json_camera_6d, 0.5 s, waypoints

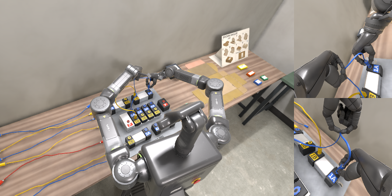R 17 -93 1325, -31 71 63, -77 -57 27, 8, tips 16 33 124, 23 57 126, 5 55 125, -11 43 56, -22 42 51. L -60 -144 1246, -5 49 87, -24 84 -48, 0, tips 17 -39 107, 19 -53 109, 7 -45 63, -10 -43 56, -22 -42 51. Base. Camera 1863, 10 -64 -76
{"right": {"position": [0.017, -0.093, 1.325], "rotation": [-0.553, 0.407, -0.727, -0.775, -0.572, 0.269], "gripper": 0.008, "thumb": [0.016, 0.033, 0.124], "index": [0.023, 0.057, 0.126], "middle": [0.005, 0.055, 0.125], "ring": [-0.011, 0.043, 0.056], "little": [-0.022, 0.042, 0.051]}, "left": {"position": [-0.060, -0.144, 1.246], "rotation": [0.969, 0.236, -0.077, -0.244, 0.840, -0.485], "gripper": 0.000, "thumb": [0.017, -0.039, 0.107], "index": [0.019, -0.053, 0.109], "middle": [0.007, -0.045, 0.063], "ring": [-0.010, -0.043, 0.056], "little": [-0.022, -0.042, 0.051]}, "base": [0.000, 0.000, 0.000]}

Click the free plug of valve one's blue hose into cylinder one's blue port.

{"right": {"position": [0.016, -0.092, 1.325], "rotation": [-0.565, 0.416, -0.713, -0.770, -0.575, 0.275], "gripper": 0.000, "thumb": [0.018, 0.055, 0.115], "index": [0.020, 0.042, 0.119], "middle": [0.005, 0.048, 0.121], "ring": [-0.011, 0.043, 0.056], "little": [-0.022, 0.042, 0.051]}, "left": {"position": [-0.060, -0.144, 1.246], "rotation": [0.969, 0.236, -0.077, -0.243, 0.840, -0.485], "gripper": 0.000, "thumb": [0.018, -0.048, 0.102], "index": [0.021, -0.044, 0.103], "middle": [0.007, -0.045, 0.063], "ring": [-0.010, -0.043, 0.056], "little": [-0.021, -0.042, 0.051]}, "base": [0.000, 0.000, 0.000]}
